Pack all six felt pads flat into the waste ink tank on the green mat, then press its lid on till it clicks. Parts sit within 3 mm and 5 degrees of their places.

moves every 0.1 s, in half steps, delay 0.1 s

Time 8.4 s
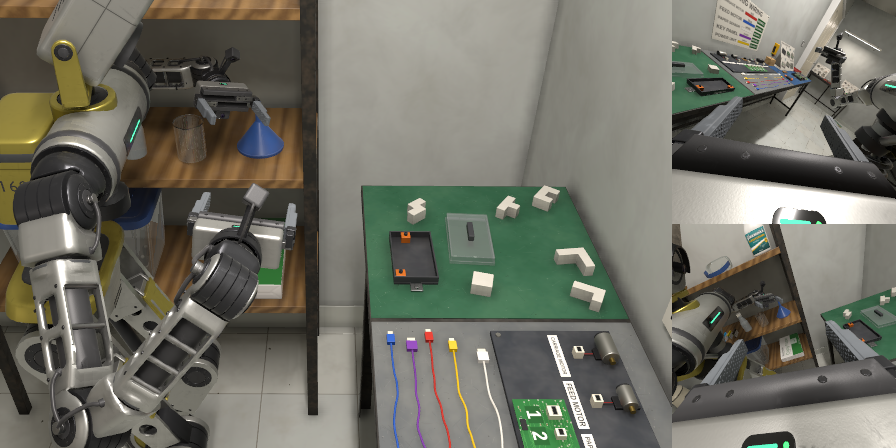C537 R470646453502517599599512496110e422691393 L453675567545507411415474454110e356672615

hold
L494498501502506501500e504506501
L485496503504516501500e515514504
L475494508508524499500e523520506
L468494510511530499500e528526507
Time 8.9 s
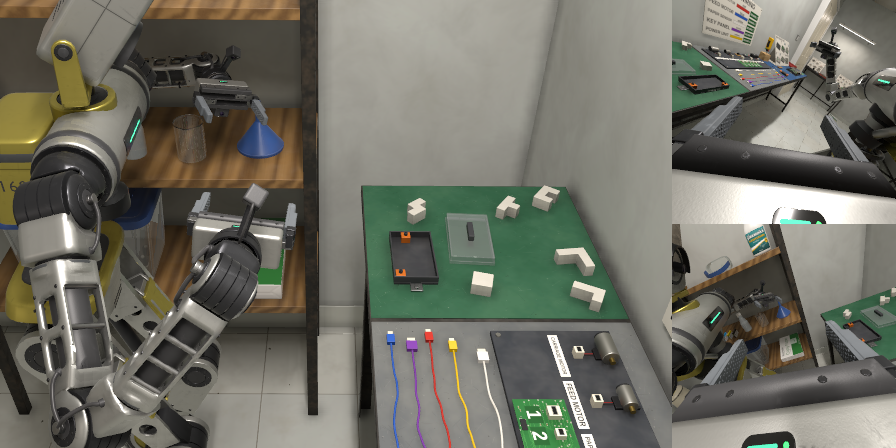C537 R470646453502517599599512496110e422691393 L451674567538509408412474461110e358674615

L461494512514534499500e533530507
L460496514515534497500e536530506
L458500517517532496500e528518507
L455506523519530492500
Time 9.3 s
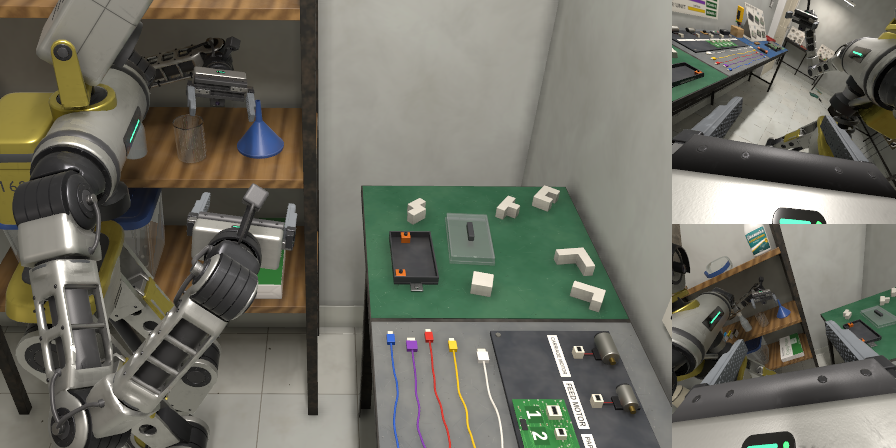C537 R470646452502517599599512496110e422691393 L443673570515520403404479481110e364679616

L453514529523522488500
L453520529527510483500
L458526522527498480500
L469530521523488478500
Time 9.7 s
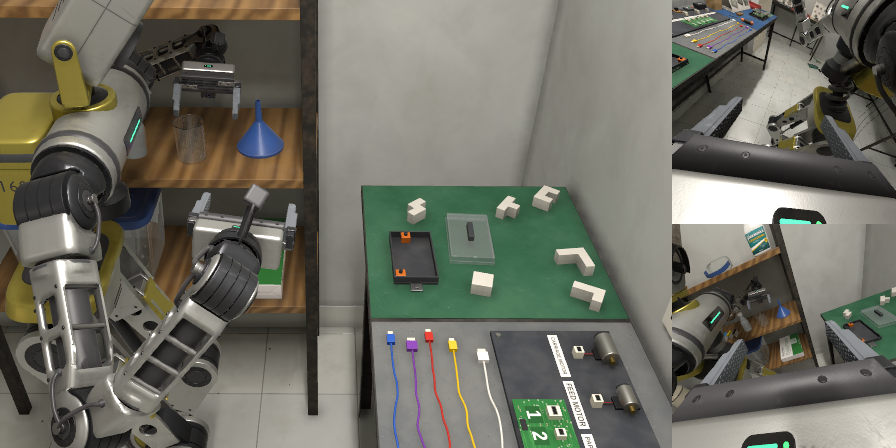C537 R470646453502517599599512496110e422691393 L433676575506536407401492490110e364681615

L479532522522480479500
L499502504500500500500
hold
L503492497497504503500
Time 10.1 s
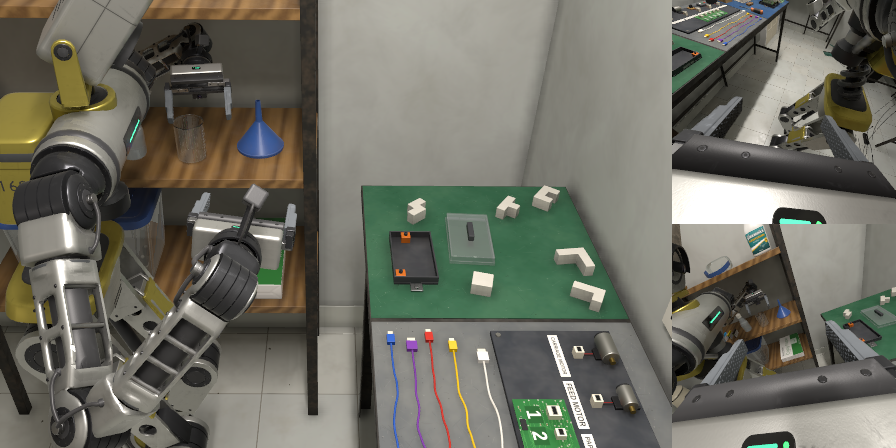C537 R470646453502517599599512496110e422691393 L430680578514543411401500485110e358684609

R499500494 L502492494
hold
hold
hold
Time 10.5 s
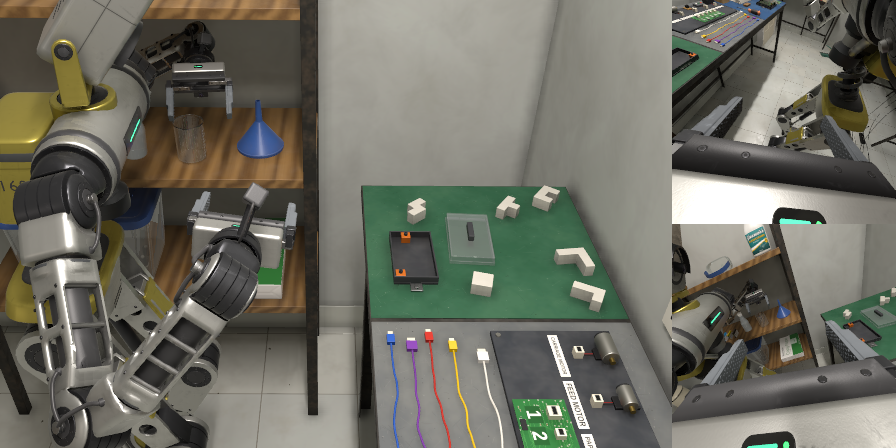C537 R470646453502517599599512496110e422691393 L431678578512542410401499486110e360683610

R500498500 L500498500
R502486501e500484500 L500486500e498482499
R500470500e499468502 L500470500e498466499
R500462500e499462502 L500462500e498460499
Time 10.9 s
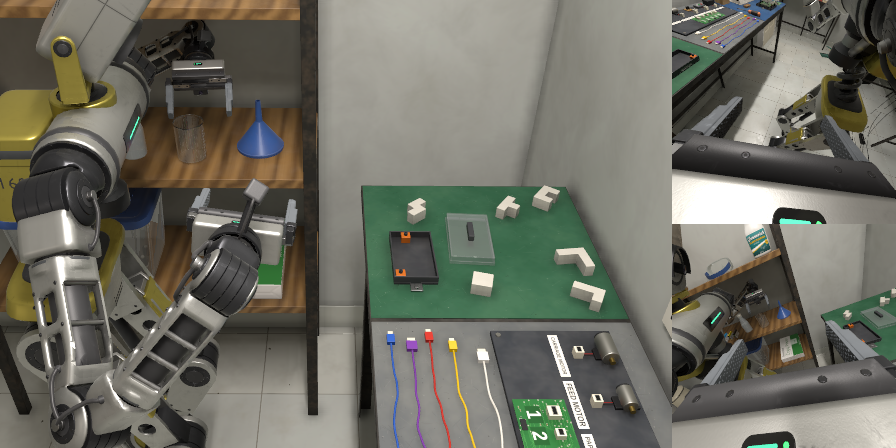C537 R470643453502517599599512496110e422689393 L431676577512542410401499486110e359682610

R500468500e499468502 L500468500e498466499
R500482500e499480502 L500482500e498480499
hold
hold
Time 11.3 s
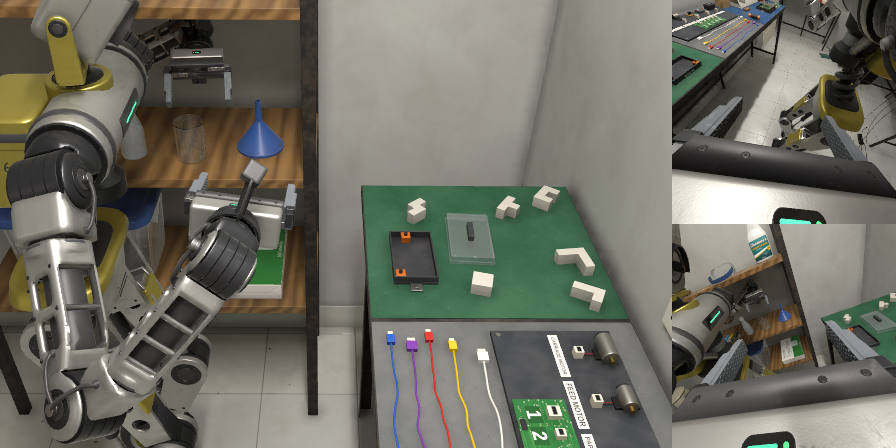C537 R470638453502517599599512496110e422682393 L431670577512542410401499486110e359674610

hold
L500498500
hold
B495500500
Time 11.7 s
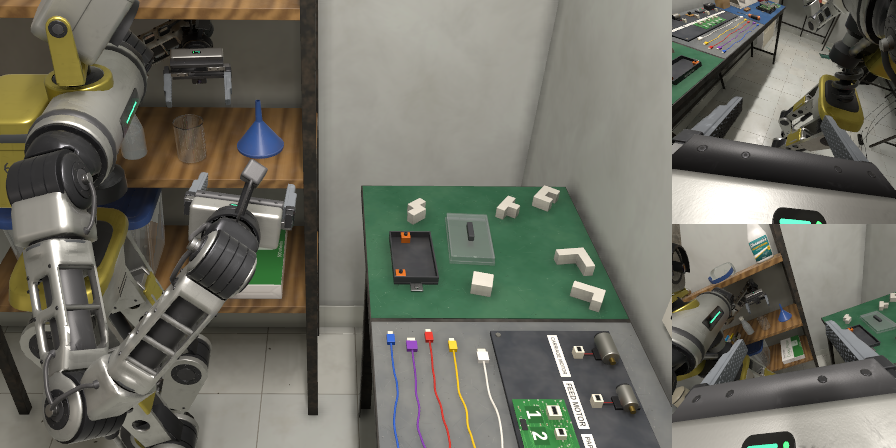C537 R470638453502517599599512496110e422682393 L431670577512542410401499486110e359675610

B483500500
R497498500 B467500500
B454500500
B448500500
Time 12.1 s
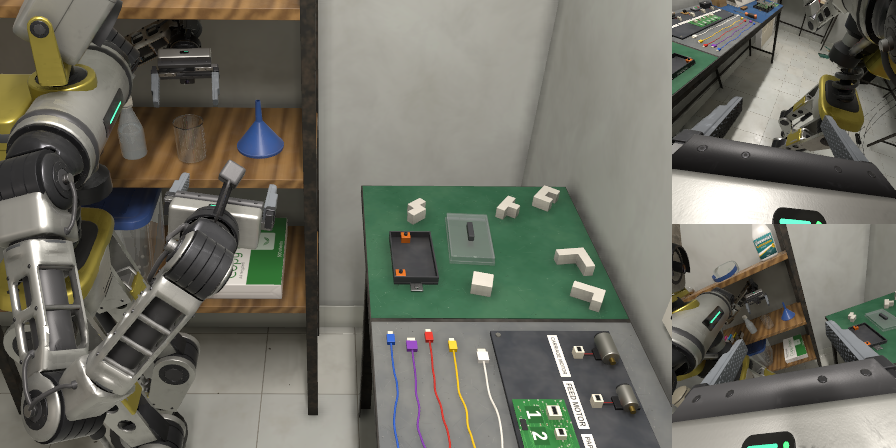C537 R461638453502517599599512496110e415682393 L421670577512542410401498487110e352675610

B449500500
B457500500
B470500500
B486500500
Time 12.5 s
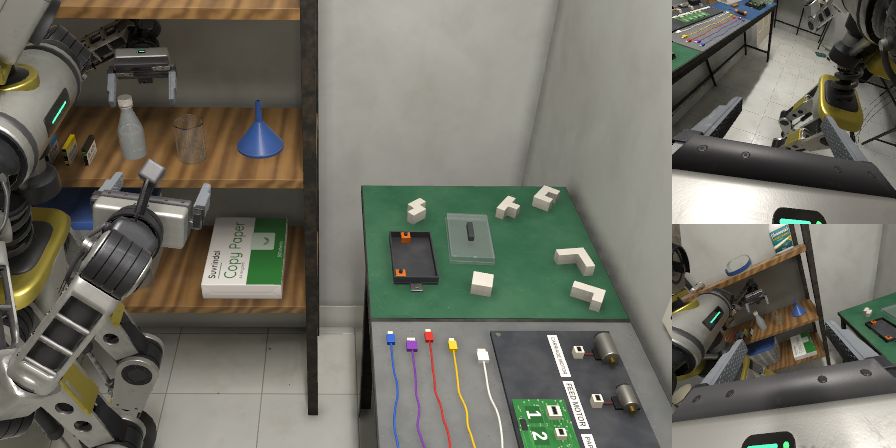C537 R439637452502517599599512496110e393682392 L400670577512542410401499486110e331675610

hold
hold
hold
hold
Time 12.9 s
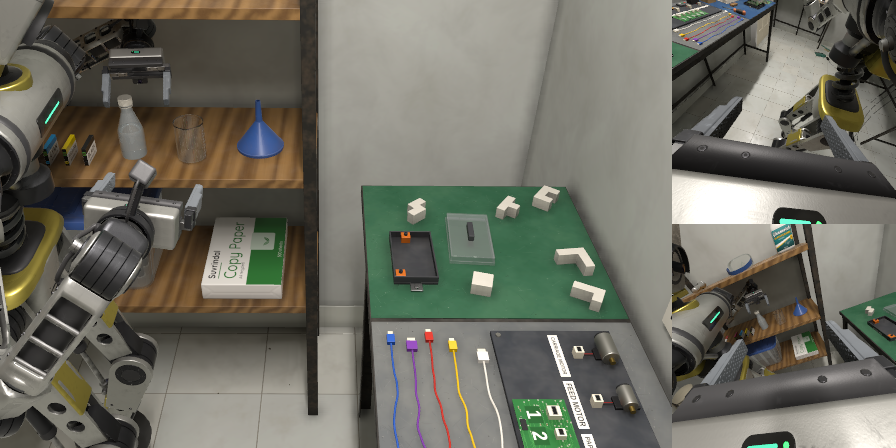C537 R438638452502517599599512496110e390682392 L398670577512542410401499486110e327675610

hold
hold
L505502504500490500500
L509502508500478500500
L508504512500468500500
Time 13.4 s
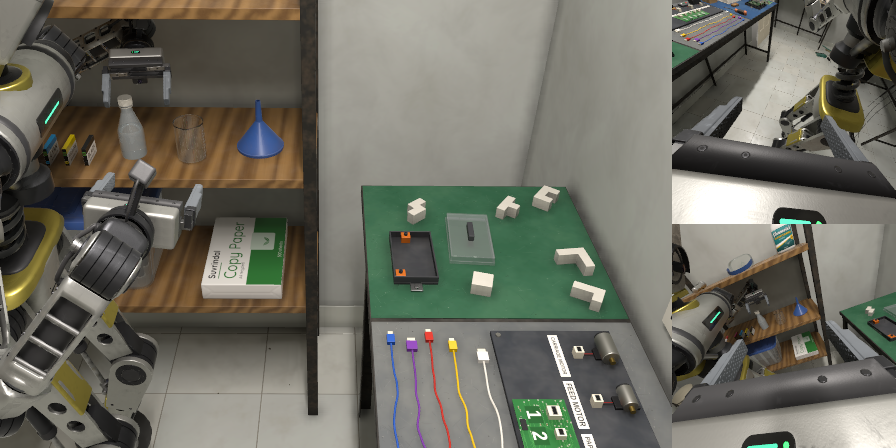C537 R438637452502517599599512496110e390682392 L399670577514542410401499484110e327675609

L509506518500464500500
L508506519501462498500
L505504522501462498500
L501504524500462500500
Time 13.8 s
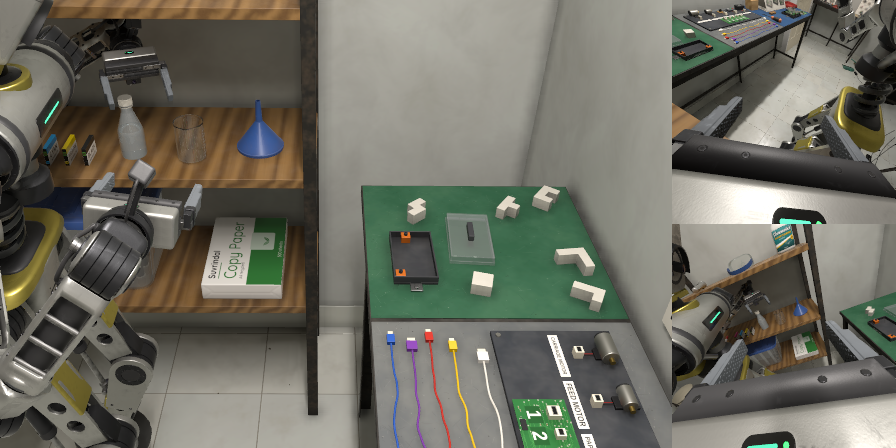C537 R438637452502517599599512496110e390682392 L401671581537542417409499459110e320678599

L498504527500462500500e484528440
L494504526500462500500e490530437
L491504526500462500500
L487502528500462500500
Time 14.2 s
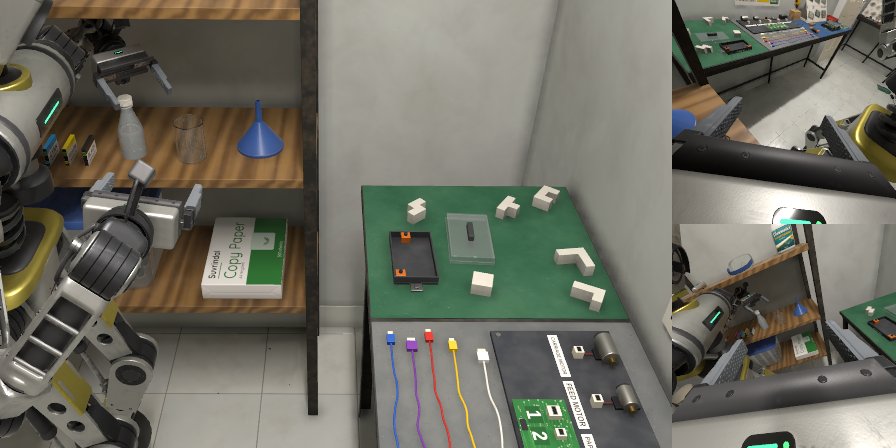C537 R438637452502517599599512496110e390682392 L400672586560542432425499434110e316683586

L486502530500462500500
L483502530500462500500
L481500529500464500500e497512438
L482500524500468500500e512524448
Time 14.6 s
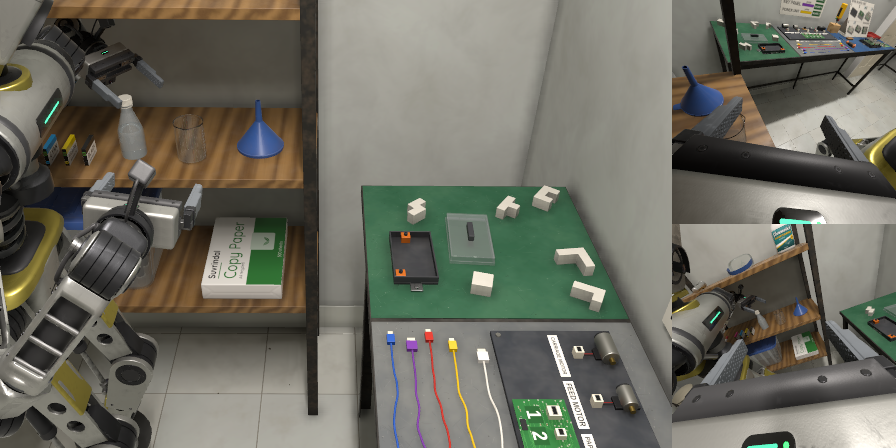C537 R438637452502517599599512496110e390682392 L397673593577542452447499415110e311684572

L488500518500474500500e510520459
L492500509502486501500
L497500503
L499502502500500500500
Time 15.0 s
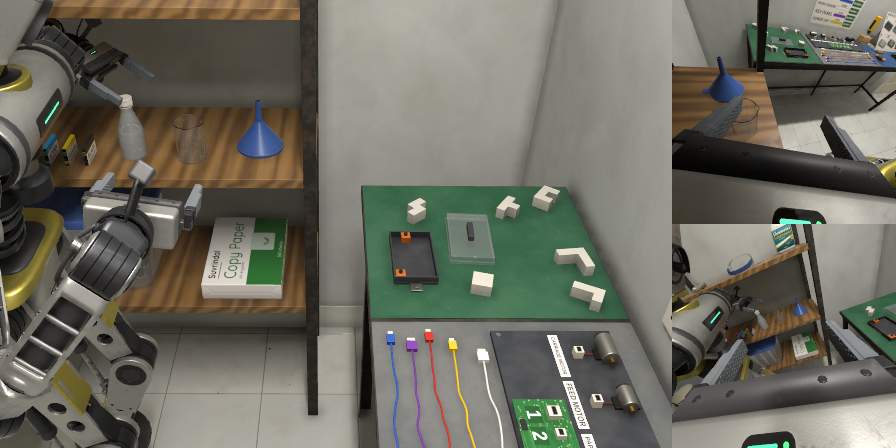C537 R438637452502517599599512496110e390682392 L394673597585542468465500407110e313687564

hold
hold
B501500495
B503500486
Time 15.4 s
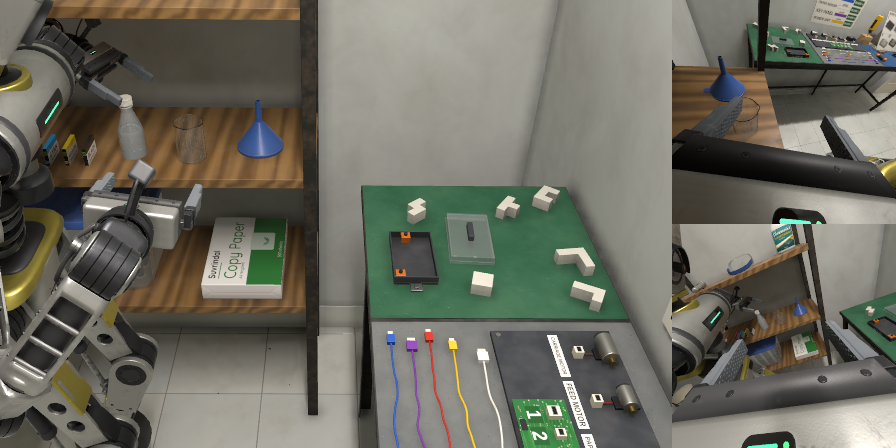C537 R438637452502517599599512496110e390682392 L394673597585542468465500406110e313687563

B504500476
L503498500 B505500467
R498500499 B507500458
L501500498 B508500449
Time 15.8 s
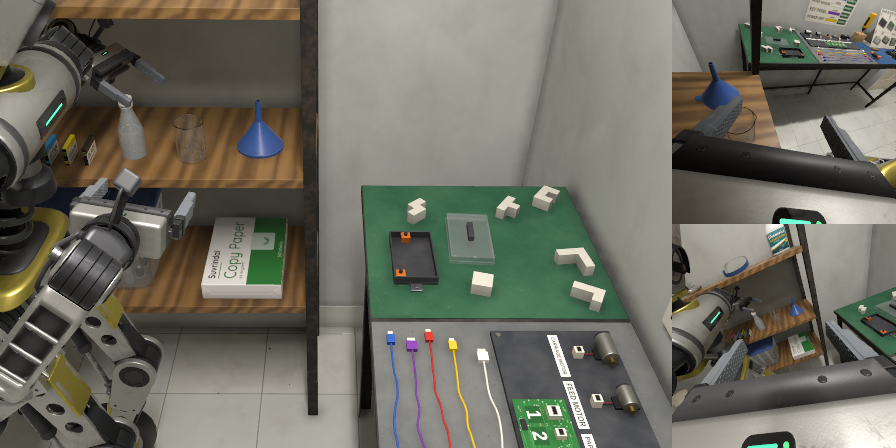C537 R436637447509517598599512489110e384682390 L402673594582542462458500409110e319687567

B509499442
B510499436
B511499430
R500500500 B512499426
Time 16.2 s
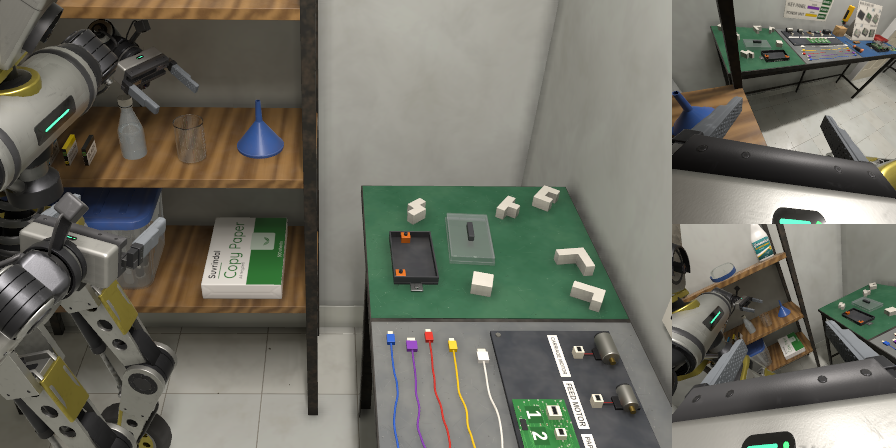C537 R429637434525517595595512472110e367682387 L420673585574542449443500418110e334687572

L500500500 B513499423
B513499421
B512499420
L500500500 B512499421
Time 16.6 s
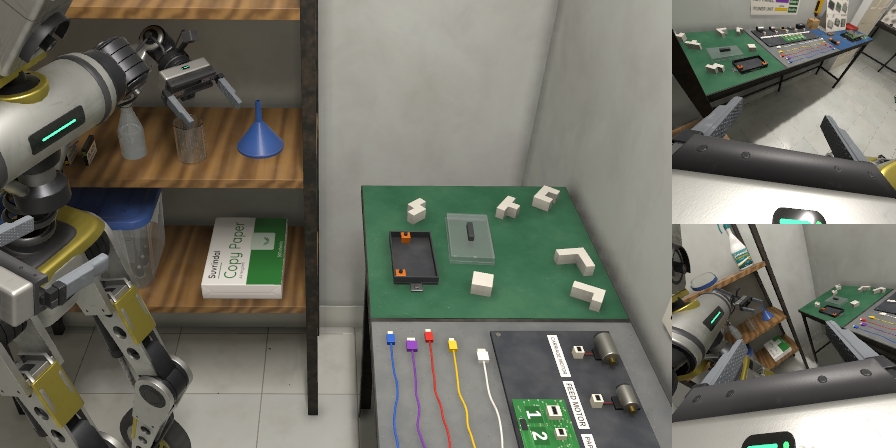C537 R416637418547517587586512451110e345682387 L443673567560543433426500433110e356687575

B512500423
B512500426
R500500500 B511499430
B510499435
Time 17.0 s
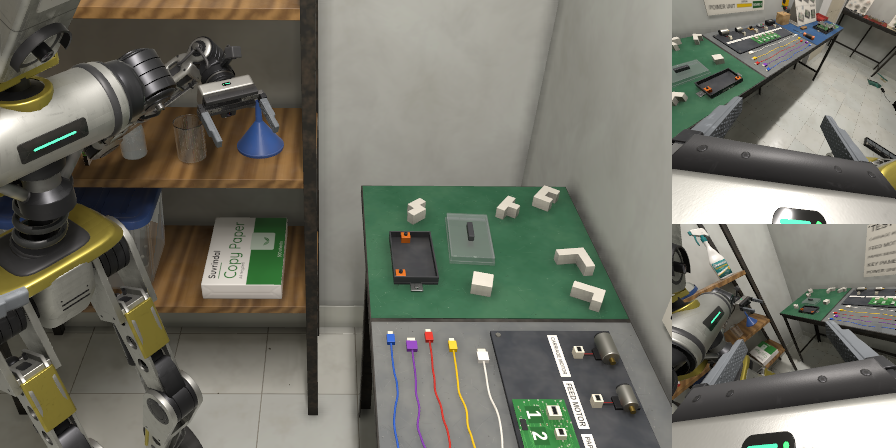C537 R399637407566517573572512432110e324682393 L461673545543543420412500453110e378687573

B509499442
B508500449
R502500501 B507500457
L499500502 B506500466
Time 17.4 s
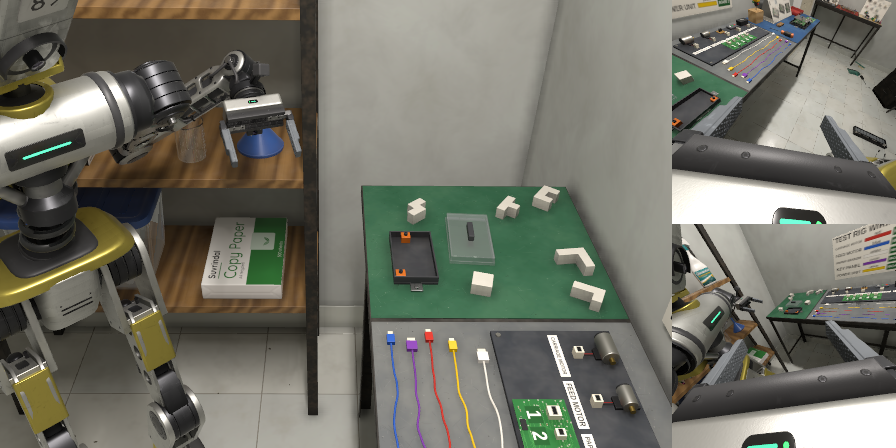C537 R385637400578517560559512420110e308682401 L471673525528543414405500470110e394687568

B504500476
B502500486
R503500500 L500500503 B501500495
B506500505
